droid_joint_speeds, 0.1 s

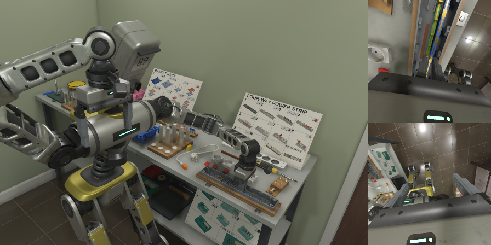R joints 164 40 -115 96 -33 111 -125, 282 -192 471, 0 0 -100, 0 -100 0, 110. L joints 34 59 -33 102 66 -99 29, 417 356 32, 0 0 -100, 4 -100 0, 13. Torso joints 377. Base. Camera 775 -522 793, -55 70 -45, 77 64 5

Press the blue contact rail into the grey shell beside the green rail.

[0.00, 0.00, 0.00, 0.00, 0.00, 0.00, 0.00, 0.00, 0.04, 0.01, 0.02, 0.03, 0.04, -0.06, 0.02, 0.80, 0.000, 0.000, 0.000, 0.00]
